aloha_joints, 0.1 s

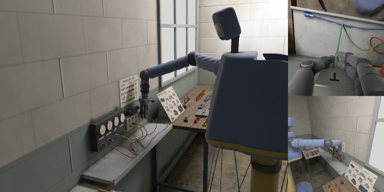R joints 100 53 -114 90 -72 4 32, 811 -469 142, 3 0 -100, -8 100 0, 7, tips 0 -15 175, 15 13 177, -15 15 178. Torso joints 822. Base. Camera -99 1441 841, 42 -88 -24, -91 -42 -4
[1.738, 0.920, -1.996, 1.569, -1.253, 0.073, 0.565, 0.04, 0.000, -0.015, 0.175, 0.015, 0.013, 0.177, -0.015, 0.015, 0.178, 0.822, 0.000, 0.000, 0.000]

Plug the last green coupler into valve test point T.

[1.734, 0.908, -1.994, 1.547, -1.249, 0.076, 0.557, 0.00, 0.000, 0.016, 0.158, 0.015, -0.010, 0.165, -0.015, -0.011, 0.166, 0.821, 0.000, 0.000, 0.000]
